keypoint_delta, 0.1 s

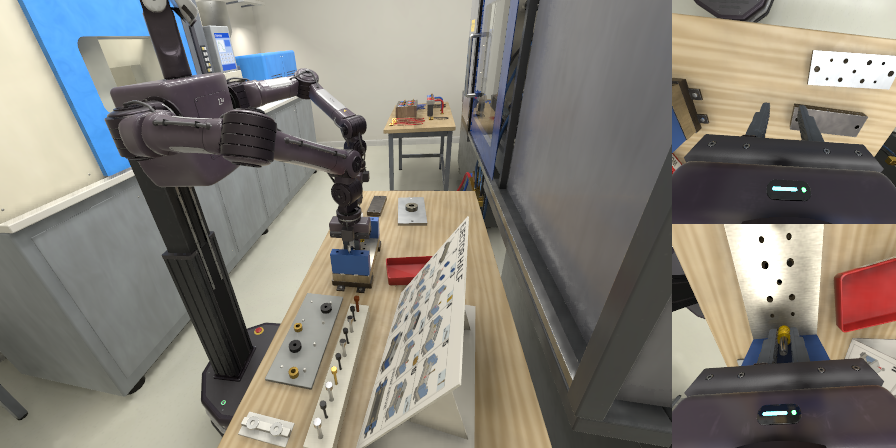R -6 541 770, 0 100 0, 97 0 -24, 17. L 36 534 1144, 0 100 0, 24 0 97, 40. Base. Camera 624, -5 49 87, 99 10 0

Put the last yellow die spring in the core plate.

R501512500516500497483500505 L500500500 B500500500
